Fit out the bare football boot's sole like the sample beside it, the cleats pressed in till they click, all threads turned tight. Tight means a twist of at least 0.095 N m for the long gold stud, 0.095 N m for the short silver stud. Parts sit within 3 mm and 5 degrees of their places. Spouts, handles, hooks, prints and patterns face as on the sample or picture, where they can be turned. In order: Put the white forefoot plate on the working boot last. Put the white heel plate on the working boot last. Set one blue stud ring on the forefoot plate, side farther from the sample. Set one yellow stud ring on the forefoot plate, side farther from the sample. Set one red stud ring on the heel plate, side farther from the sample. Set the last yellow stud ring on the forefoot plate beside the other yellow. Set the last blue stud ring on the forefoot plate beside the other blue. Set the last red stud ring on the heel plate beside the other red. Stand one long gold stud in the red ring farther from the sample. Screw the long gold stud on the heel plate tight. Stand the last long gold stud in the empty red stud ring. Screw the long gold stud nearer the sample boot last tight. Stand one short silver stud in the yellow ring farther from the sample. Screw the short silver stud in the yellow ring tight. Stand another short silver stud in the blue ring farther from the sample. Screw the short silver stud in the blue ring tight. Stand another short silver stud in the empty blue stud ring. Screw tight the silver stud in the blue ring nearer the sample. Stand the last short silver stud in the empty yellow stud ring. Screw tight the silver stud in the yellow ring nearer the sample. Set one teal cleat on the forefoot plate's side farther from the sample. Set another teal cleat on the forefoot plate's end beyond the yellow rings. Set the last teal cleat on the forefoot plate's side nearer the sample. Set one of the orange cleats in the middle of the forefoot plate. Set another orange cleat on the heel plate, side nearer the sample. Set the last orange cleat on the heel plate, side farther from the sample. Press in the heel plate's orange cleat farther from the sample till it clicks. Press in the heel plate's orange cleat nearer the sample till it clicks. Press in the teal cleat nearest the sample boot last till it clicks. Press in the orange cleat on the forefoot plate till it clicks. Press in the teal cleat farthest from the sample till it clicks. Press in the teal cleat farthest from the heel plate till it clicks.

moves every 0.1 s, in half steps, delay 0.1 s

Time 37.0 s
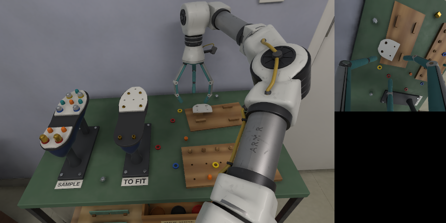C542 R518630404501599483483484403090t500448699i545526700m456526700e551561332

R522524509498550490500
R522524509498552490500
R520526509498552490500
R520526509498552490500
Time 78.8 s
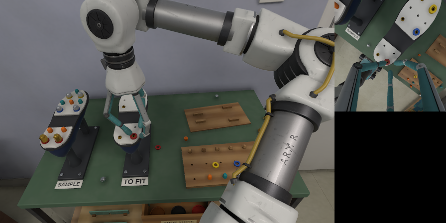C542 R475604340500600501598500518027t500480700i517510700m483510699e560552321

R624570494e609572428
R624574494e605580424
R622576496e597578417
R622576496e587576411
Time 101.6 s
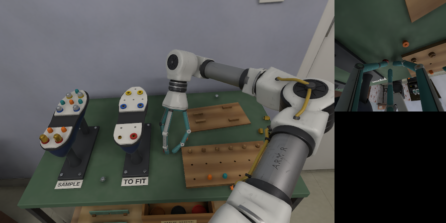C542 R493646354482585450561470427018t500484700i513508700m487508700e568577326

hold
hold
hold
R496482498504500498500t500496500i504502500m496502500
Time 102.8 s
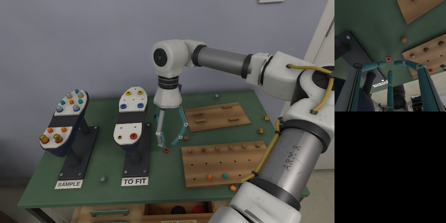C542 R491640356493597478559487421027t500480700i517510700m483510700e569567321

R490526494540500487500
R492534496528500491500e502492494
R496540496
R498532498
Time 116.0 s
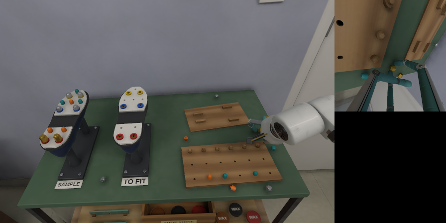C542 R577650371512579560515439577050t500553654i517510700m483510699e602601245

Rm506497499
Rm506496499
Ri496498499
hold
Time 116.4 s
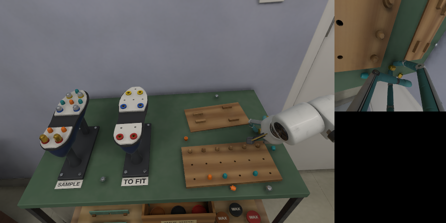C542 R577650371512579560515439577045t500553654i514508699m486508699e602601246

Rm505496498
hold
hold
hold
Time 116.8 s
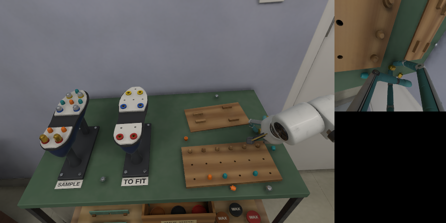C542 R577650371512579560515439577045t500553654i514508699m486508699e602601246

R492480496498500504500
R482460493496502510500
R462442489489506520500m504498499
R441434484483512527500
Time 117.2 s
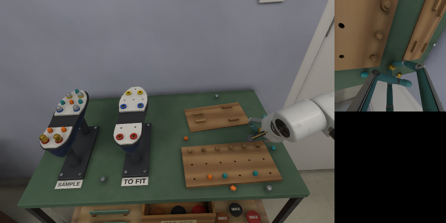C542 R575647371510580559518440578043t500553654i514507699m487505698e602601246

R423436479479514533500
R411442477475516537500
R407446475475518539500
R405448475473518539500
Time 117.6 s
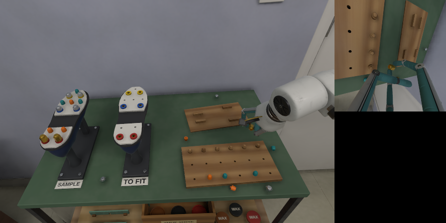C542 R563638367499587549533454582044t500553654i514507699m486506699e602597253

R405450473471520539500
R403452473469518537500
R403452473469520537500
R403454473469518535500e490468556
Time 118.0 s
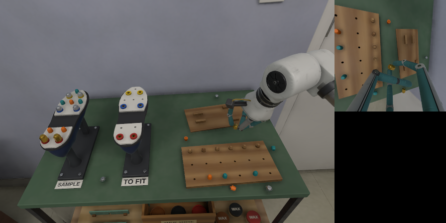C542 R547631362485592536550476583044t500553654i514507699m486506699e602591263

R405452475469520535500e490466550
R405454473467518533500e490466550
R405454475465520533500
R403456475465518533500
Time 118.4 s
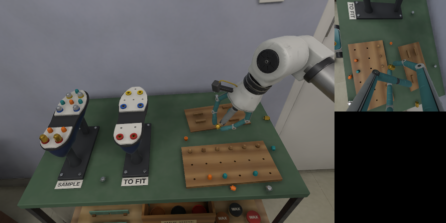C542 R531624358470593522561501579044t500553654i514507699m486506699e600586271

R403454475463520531500
R403454473463518531500
R403454473463518529500
R403456473461518529500
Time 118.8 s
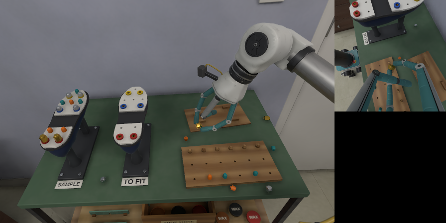C542 R515617353456590507567527569044t500553654i514507699m486506699e598582280

R403458473461518527500e485476539
R403458473459518527500e485472535
R405456475459516525500
R405456473459516525500
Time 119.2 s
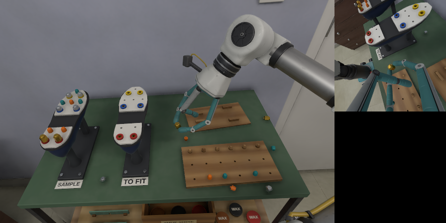C542 R499610348443582493567551554044t500553654i514507699m486506699e595578287

R403458475457514525500
R403460473457514525500
R403466473457514523500
R409476475459512521500e483500533
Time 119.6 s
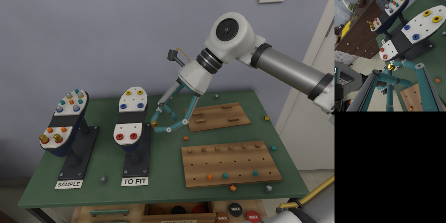C542 R483603343432571480563570535044t500553654i514507699m486506699e591575294

R425494477469508515500e487504526
R447512484480506509500
R468514489
hold
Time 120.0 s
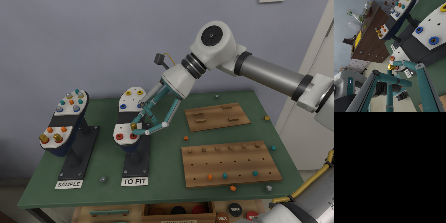C542 R471601340426562472559579519044t500553654i514507699m486506699e589575299

hold
R498500498500500502500
hold
hold
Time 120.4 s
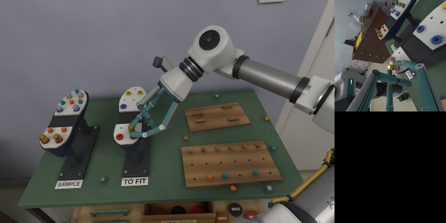C542 R470602339425561472558580518044t500553654i514507699m486506699e588576300

R498498498
R498498498502500498500
R500500498504502498500
R502502498506502498500
R502504496506502500500
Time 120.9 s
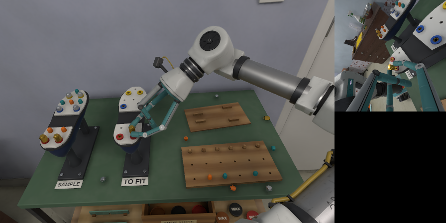C542 R470603340425561473558579518044t500553654i514507699m486506699e589576300

R500504498504502500500
R498506498
R498508498
R498508498
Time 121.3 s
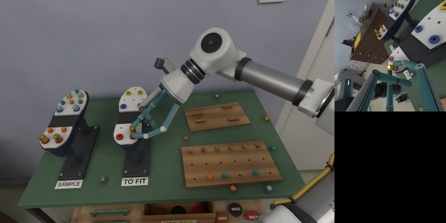C542 R470604340425561475558579520044t500553654i514507699m486506699e589577298

R498506498
R498504498
hold
hold
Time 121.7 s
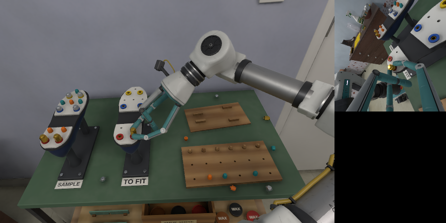C542 R470605340425561475558579520044t500553654i514507699m486506699e590577298

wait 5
R498498496
hold
hold
R498498498
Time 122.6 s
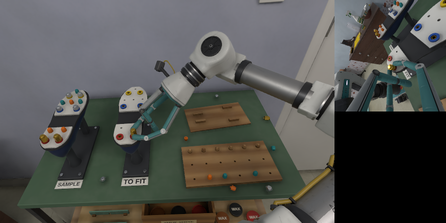C542 R471605339425561475558579520044t500553654i514507699m486506699e590577298

hold
hold
R498496498
R498494498
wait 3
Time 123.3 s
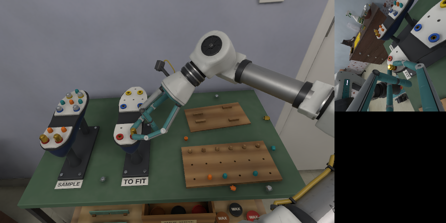C542 R471605339425561475558579520044t500553654i514507699m486506699e590577298

hold
Ri504502500m496502500
Rm497502499
Ri504502500m497502499
Ri501501500m498502500
Ri499500501m499502502
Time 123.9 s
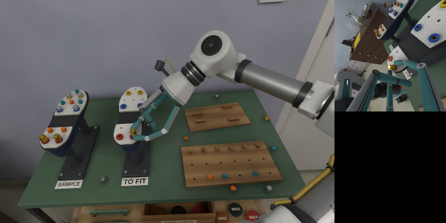C542 R471605339425561475558579520049t500553654i518509699m483507698e590577298

Ri499500501
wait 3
R498490498
R498480498
R498468498
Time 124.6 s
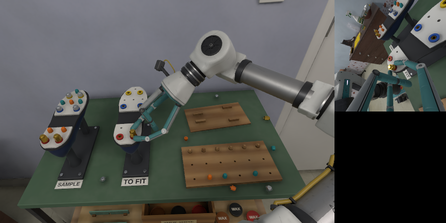C542 R471605339425561475558579520050t500553654i518509700m482509700e590577298

R498464498
R498470498
hold
hold
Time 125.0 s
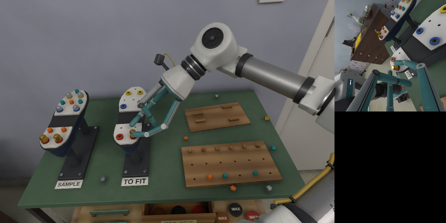C542 R471600340425561475558579520050t500553654i518509700m482509700e589576298

hold
hold
R496492498502500492500t500438543i497499500m504499500
R494486498505502484500t500433544i498500500m502500500
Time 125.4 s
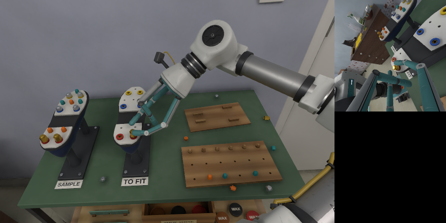C542 R471599340425561475558579520048t500551658i517509700m482509700e589576299

R490484496509502472500t500448527i499500500e479454515
R488488496511502462500t500481506e471438521
R488494494512502456500t500493502
R488498496514504452500
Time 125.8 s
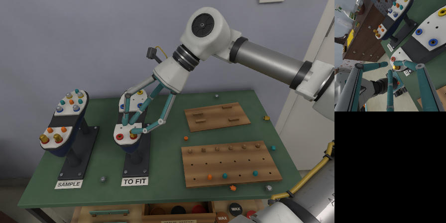C542 R470598339435573479569569522022t500484699i516509700m484509700e586570301

R488500496514504450500
R488500496516504451500
R486502496516504451500
R486504496516504451500e435418520
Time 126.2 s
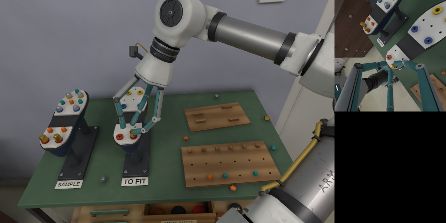C542 R470600340456589486585546525023t500482700i516509700m484509700e578557306

R488504494516506451500e429426524
R488504494516506451500e423438531
R488504494516504453500
R488506496514504456500
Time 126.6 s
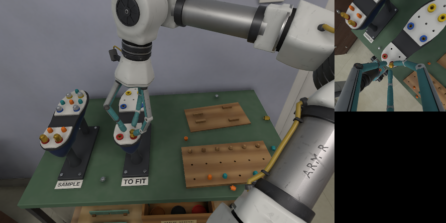C542 R470602339481598494595519525023t500482700i516509700m484509700e567545310

R490512496511502468500
R494518496507502478500
R498518498
hold
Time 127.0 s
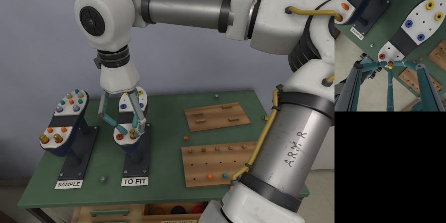C542 R470604340499600500597501524023t500482700i516509700m484509700e556538313

hold
hold
R496498498500504500500t500503500i497498500m503498500
R496498498500506500500t500506500i496497500m505497500
R496498498500508500500i496497500m505497500
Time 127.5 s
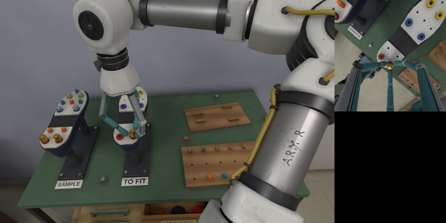C542 R470605340500600500597500524022t500483700i515509700m485509700e555538314

R496498498500514500500t500506500i495497500m505497500
R498498498500538500500t500500499i495498500m501499499e506512506
R498498498502568500500t500502499i499500500m503498499
R498500498500598500500t500510496i490494495m513492494e506514508
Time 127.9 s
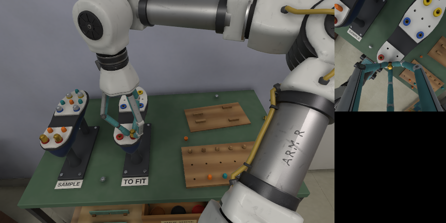C542 R470605340500600500599500516013t500487700i511506700m488508701e555537314

R498498498500620500500t500517494i482490491m521487491
R498498498500630500500t500517494i481489491m522486490e500508506
R498498498500636500500m520486491
R496498498500636498500t500518493i478488490m523484489e502508506
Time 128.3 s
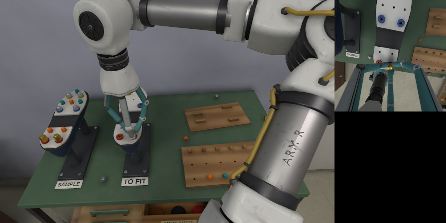C542 R470605340500600500591500458011t500489699i509505699m489507700e555538314

R496498498500638498500t500520492i475486488m525483487
R496498498500638498500t500522492i473485487m528481486e502508506
R496498498500638500500e506504500
R496498498500638500500t500521492i472485486e508512506
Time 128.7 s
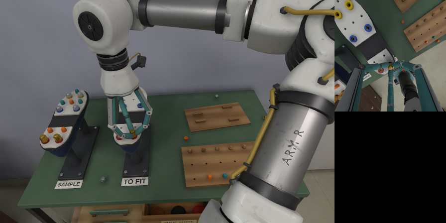C542 R470605340501600500538499407010t500490699i510505699m490508699e555537314

R496498498500638500500m527481486e506504500
R496498498500638500500e504508504
R496498500500638500500
R496498500500638500500e504506502
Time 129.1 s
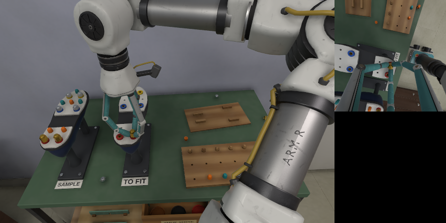C542 R471605339500600499464499407010t500490699i510505699m490508699e555538314

R496498500500636500500
R496498500500630500500i472486486m526480486
R496498500500616500500
R496498500500582500500
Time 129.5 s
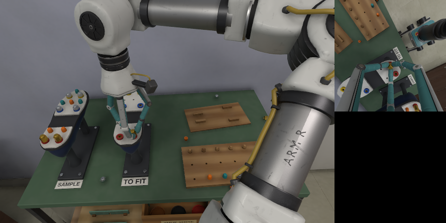C542 R471605339500600499410499456010t500490699i510505699m491507699e555537313

hold
hold
hold
Ri471487486
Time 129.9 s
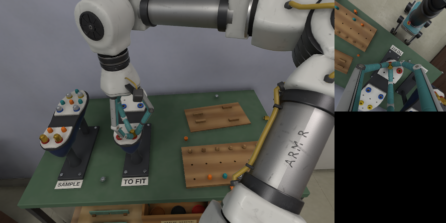C542 R470605339500600499401499490010t500489699i510505699m490507699e555534311

hold
R498498498500500500500
hold
hold
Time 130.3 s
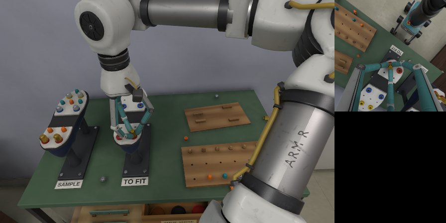C542 R470605339500600499400499491010t500489699i510505699m490507699e555534311

hold
R498498498500500500500
hold
Rm526480487
hold
Rt500515495i479490491m518485492
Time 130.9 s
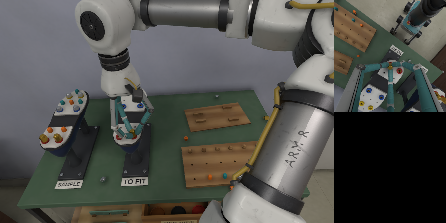C542 R471605339499600499400499491010t500489699i509505699m490507699e555534311

R496498500502496500500t500504499i494497498m506496498
R496498502502492498500t500499500i501500500m500501500
R496498502502490498500t500499500i501501500m499501500
R496498502500482498500t500499500i501501500m498501500
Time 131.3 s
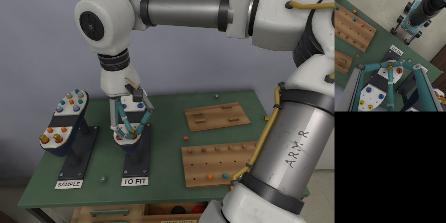C542 R470605339499600499401499489013t500488699i511506699m489508700e555534311

R496498500500456500500t500498500i501501500
R498498500500422500500t500495500i503503500m496502500
R498498498500390500500i504503500
R498498498500368500500i503502500m497501500e509542530
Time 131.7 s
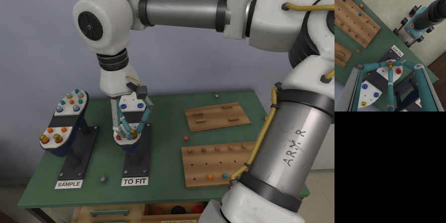C542 R470605340500600500405500470019t500484699i514507700m487509700e555536313

R498498498500356500500
R498498498500352500500
R498498498500350500500e505544530
R498498498500350500500m500499500
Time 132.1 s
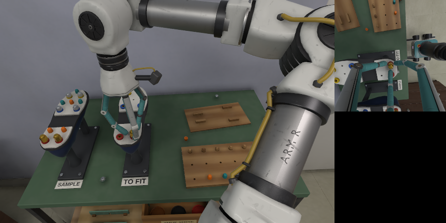C542 R470605340500600500451500413025t500482699i517509700m484510700e556542318

R498498498500350500500
R498498498500350500500e501544528
R498500498500350500500
R498498498500350500500
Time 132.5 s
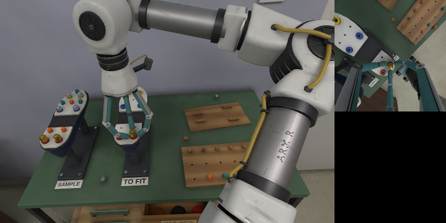C542 R470605340500600500530500405025t500482699i517509700m484509700e555549323

R496498496500350500500e497540524
R498498498500350500500
R498498498500350500500e502520510
R498498498500350500500e504514504
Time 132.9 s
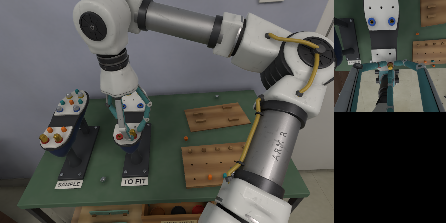C542 R470605340500600500591499457025t500482699i517509700m484509700e555555327

R498496498500350500500e508496496
R498498496500348500500e504508502
R498498498500348502500e510502496
R498498498500348502500e506510502
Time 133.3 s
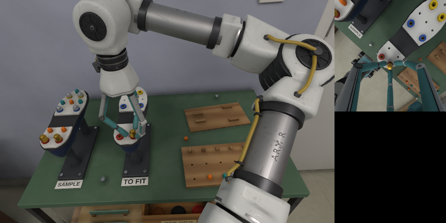C542 R470605340500600500593500538025t500482699i517509700m484509700e554555327

R498498498500350502500e506512502
R498498498500350500500e502508504
R498498498500350500500e504510502
R498498498500352500500e504500498
